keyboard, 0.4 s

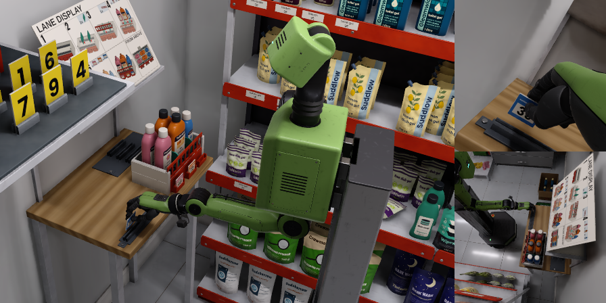R -200 1202 1299, -52 85 5, -80 -51 31, 0, tips 19 57 117, 22 70 127, 4 69 125, -10 38 59. Base. Camera 2125, 4 58 81, 100 -7 0

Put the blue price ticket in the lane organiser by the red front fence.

> d24 r36 w59 i3 j10
